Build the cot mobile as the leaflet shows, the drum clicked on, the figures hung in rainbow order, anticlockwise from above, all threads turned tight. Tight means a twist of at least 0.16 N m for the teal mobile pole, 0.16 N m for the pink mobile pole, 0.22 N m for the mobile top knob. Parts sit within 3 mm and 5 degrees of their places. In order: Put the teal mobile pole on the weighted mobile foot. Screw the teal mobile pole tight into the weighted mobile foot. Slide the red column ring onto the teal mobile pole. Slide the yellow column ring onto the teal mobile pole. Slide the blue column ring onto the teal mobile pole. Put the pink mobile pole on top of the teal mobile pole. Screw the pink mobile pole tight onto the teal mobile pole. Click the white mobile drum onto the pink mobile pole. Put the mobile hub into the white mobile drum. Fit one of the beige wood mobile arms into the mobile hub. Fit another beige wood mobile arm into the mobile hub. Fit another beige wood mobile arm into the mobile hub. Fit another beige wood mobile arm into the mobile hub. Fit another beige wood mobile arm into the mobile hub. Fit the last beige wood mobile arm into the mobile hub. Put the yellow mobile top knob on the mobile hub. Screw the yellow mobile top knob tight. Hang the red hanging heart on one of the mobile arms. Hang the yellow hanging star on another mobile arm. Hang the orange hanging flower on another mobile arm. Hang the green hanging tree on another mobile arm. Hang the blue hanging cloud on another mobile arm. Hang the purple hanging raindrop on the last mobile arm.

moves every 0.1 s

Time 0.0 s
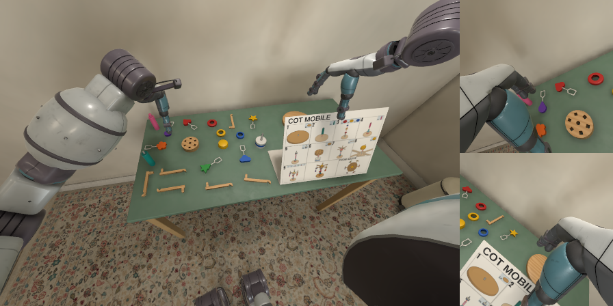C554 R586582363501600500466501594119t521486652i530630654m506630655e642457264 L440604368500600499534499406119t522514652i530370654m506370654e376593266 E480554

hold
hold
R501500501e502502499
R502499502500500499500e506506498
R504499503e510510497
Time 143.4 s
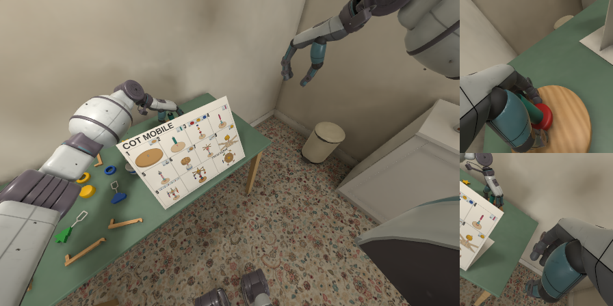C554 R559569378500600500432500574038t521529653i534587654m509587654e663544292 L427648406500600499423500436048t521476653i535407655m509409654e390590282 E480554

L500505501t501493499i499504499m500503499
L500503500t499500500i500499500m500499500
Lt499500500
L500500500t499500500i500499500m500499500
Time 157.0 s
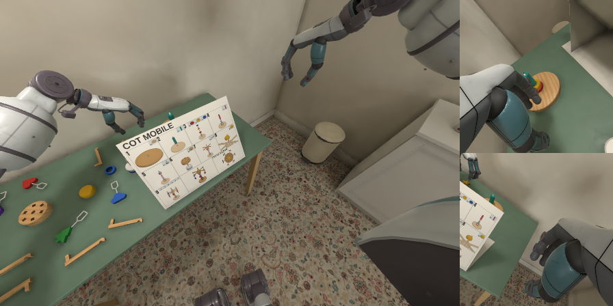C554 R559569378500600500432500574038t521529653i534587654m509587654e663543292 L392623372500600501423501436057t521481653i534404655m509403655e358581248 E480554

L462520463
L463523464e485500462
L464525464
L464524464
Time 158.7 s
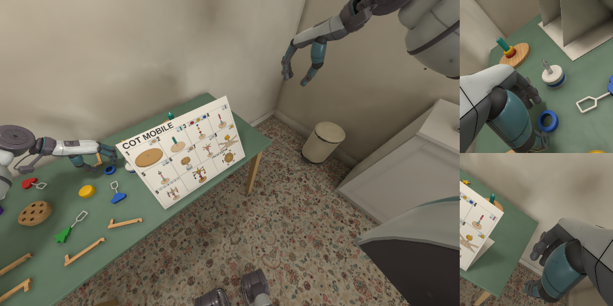C554 R559569378500600500432500574038t521529653i534587654m509587654e663544292 L364647339500600500423500436057t521481653i534404655m509403655e349583215 E480554

L502523497
L501514499
L500506500
hold
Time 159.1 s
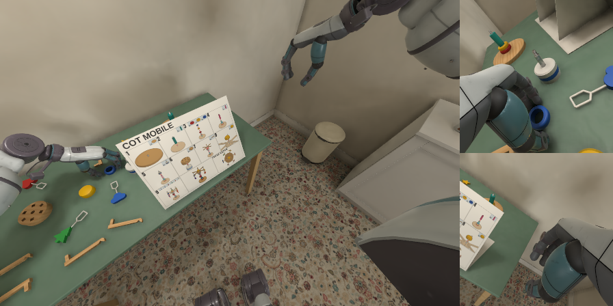C554 R559569378500600500432500574038t521529653i534587654m509587654e663544292 L364654339500600500423500436057t521481653i534404655m509403655e350586215 E480554

L500500500
hold
hold
Lt500496500i500503500m500504500
L500501500t500493500i500507500m500507500
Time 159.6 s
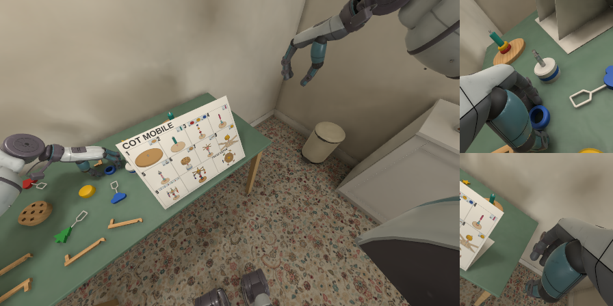C554 R559569378500600500432500574038t521529653i534587654m509587654e663544292 L364654339500600500423500436056t521480653i534404655m509404655e350586215 E480554

Lt500490500i500510500m500510500
Lt500489500i500510500m500510500
Lt500494499i500503499m500503499
Lt501488497i499505498m500504498
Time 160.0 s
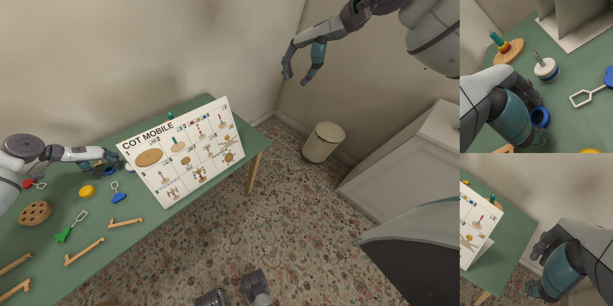C554 R559569378500600500432500574038t521529653i534587654m509587654e663544292 L364654339500600500423500436039t521473654i534413655m509413655e350586215 E480554

Lt501483496i499507498m499506497
hold
Lt501484497i499509499m500507498
L500500501
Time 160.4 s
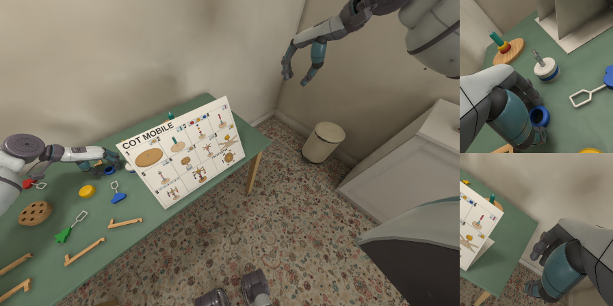C554 R559569378500600500432500574038t521529653i534587654m509587654e663544292 L364654339500600500423500436037t521471653i533413654m509414654e350586215 E480554

L500496500m500507498
L500491501i499509498
L502479503t501490498i499507499m500505499
L506470508
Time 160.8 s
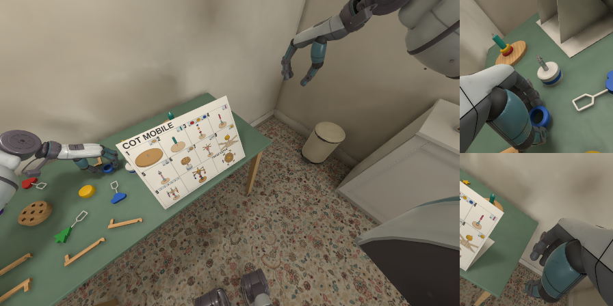C554 R559569378500600500432500574038t521529653i534587654m509587654e663544292 L365648340500600500423500436038t521471653i533412655m509413654e350584215 E480554

L514466519
L522470530t501489498e504495528
L528474539t501488498
L530477543t501489498
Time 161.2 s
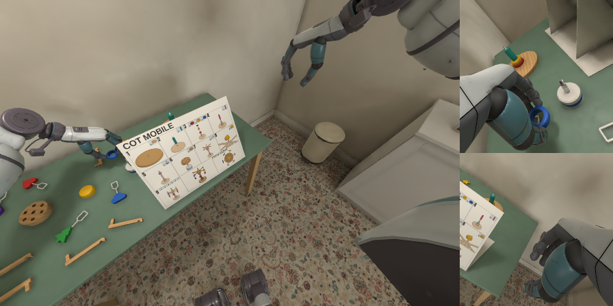C554 R559569378501600500432500574038t521529653i534587654m509587654e663544292 L374637352500600499423500436038t521471653i533413655m509414654e351583225 E480554

L532479545
L532477545
L532478545
L532479544e517494545
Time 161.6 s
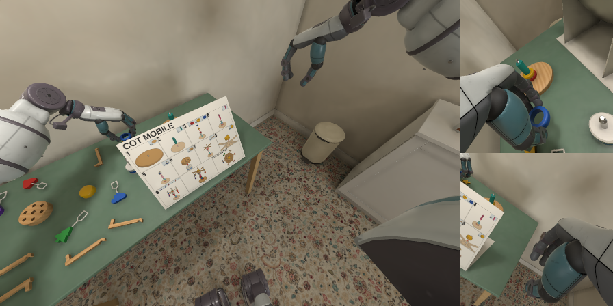C554 R559569378501600500432501574038t521529653i534587654m509587654e663544292 L385629368500600499423500436038t521472653i533413655m509414654e357583244 E480554

L532480545e519492545
L532480545t501488498e521491545
L533482545t501486497i499508498e525492545
L533485545t501484497i499509498m499506498e527491544
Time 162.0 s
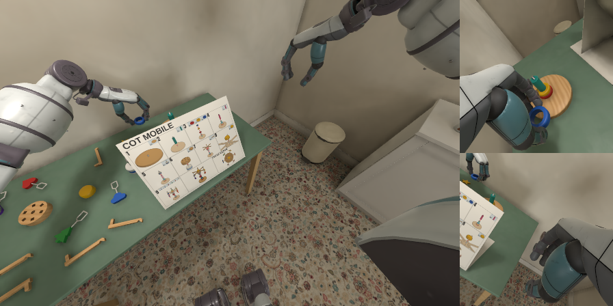C554 R559569378501600500432501574038t521529653i534587654m509587654e663544292 L399621388500600499423500436038t521471653i533413655m509414654e366580263 E480554

L535488545m499507498e530490544
L535491545t502483497e533490543
L535494544e535490541
L532498541e535491536
